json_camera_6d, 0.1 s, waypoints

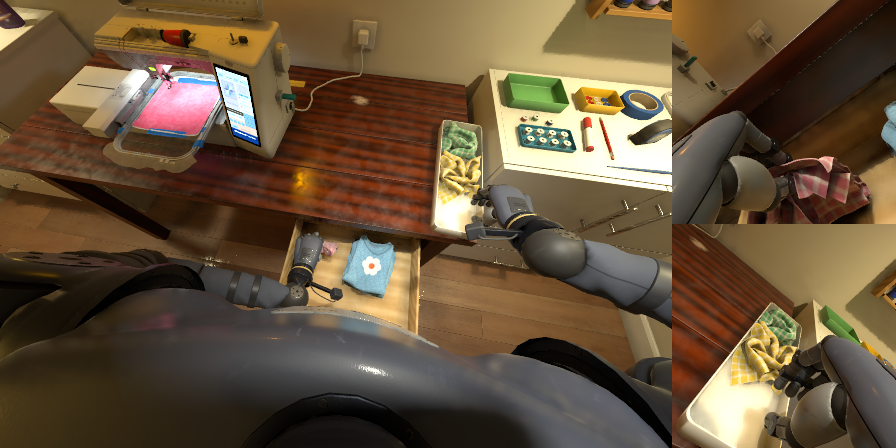R 337 -33 550, 5 14 99, 18 -97 13, 24, tips 15 27 125, 21 66 125, 4 66 125, -12 67 122, -27 69 109. L -53 64 741, 9 -8 99, -16 98 9, 0, tips 16 -40 125, 21 -54 127, 6 -52 126, -13 -47 122, -27 -48 110. Base. Camera 802, 0 -42 -91
{"right": {"position": [0.337, -0.033, 0.550], "rotation": [-0.982, -0.171, 0.078, 0.180, -0.975, 0.130], "gripper": 0.024, "thumb": [0.015, 0.027, 0.125], "index": [0.021, 0.066, 0.125], "middle": [0.004, 0.066, 0.125], "ring": [-0.012, 0.067, 0.122], "little": [-0.027, 0.069, 0.109]}, "left": {"position": [-0.053, 0.064, 0.741], "rotation": [0.983, 0.169, -0.077, -0.162, 0.982, 0.093], "gripper": 0.000, "thumb": [0.016, -0.040, 0.125], "index": [0.021, -0.054, 0.127], "middle": [0.006, -0.052, 0.126], "ring": [-0.013, -0.047, 0.122], "little": [-0.027, -0.048, 0.110]}, "base": [0.000, 0.000, 0.000]}

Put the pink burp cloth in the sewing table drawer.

{"right": {"position": [0.336, -0.034, 0.550], "rotation": [-0.984, -0.161, 0.072, 0.169, -0.978, 0.124], "gripper": 0.025, "thumb": [0.015, 0.026, 0.125], "index": [0.021, 0.066, 0.125], "middle": [0.004, 0.067, 0.125], "ring": [-0.012, 0.067, 0.122], "little": [-0.027, 0.069, 0.109]}, "left": {"position": [-0.056, 0.084, 0.745], "rotation": [0.982, 0.170, -0.076, -0.169, 0.985, 0.023], "gripper": 0.000, "thumb": [0.021, -0.079, 0.103], "index": [0.019, -0.028, 0.114], "middle": [0.005, -0.039, 0.119], "ring": [-0.013, -0.048, 0.122], "little": [-0.027, -0.048, 0.110]}, "base": [0.001, 0.000, 0.000]}
